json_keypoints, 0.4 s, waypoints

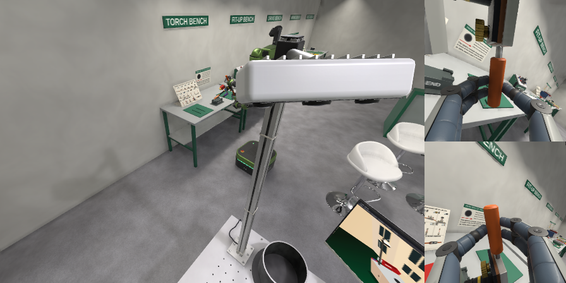R 559 75 1186, 86 -47 18, -50 -75 43, 17, tips 0 -20 144, 12 14 145, -12 15 145. L 525 -46 953, 88 -45 13, -46 -75 47, 17, tips 0 17 145, 12 -17 146, -12 -17 146. Base. Camera -910 1838 1866, 56 -58 -59, -71 -70 1
{"right": {"points": [456.1, 132.1, 1164.5, 568.7, 89.0, 1178.5, 550.1, 61.4, 1194.5], "thumb": [0.0, -19.7, 144.1], "index": [11.5, 14.0, 145.3], "middle": [-11.5, 14.7, 145.0]}, "left": {"points": [419.0, 8.8, 938.1, 516.4, -59.7, 961.9, 533.3, -31.8, 944.5], "thumb": [0.0, 17.5, 144.9], "index": [11.5, -16.5, 145.6], "middle": [-11.5, -16.6, 145.6]}, "base": [0.0, 0.0, 0.000]}

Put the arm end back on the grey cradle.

{"right": {"points": [455.6, 132.2, 1167.0, 564.3, 83.3, 1184.9, 552.8, 66.5, 1194.6], "thumb": [0.0, 11.2, 128.2], "index": [11.5, -8.0, 134.3], "middle": [-11.5, -7.2, 135.0]}, "left": {"points": [417.8, 8.2, 938.7, 518.9, -54.0, 959.5, 529.1, -37.0, 949.0], "thumb": [0.0, -10.3, 131.4], "index": [11.5, 9.6, 133.0], "middle": [-11.5, 9.5, 133.1]}, "base": [5.2, -6.6, 0.018]}
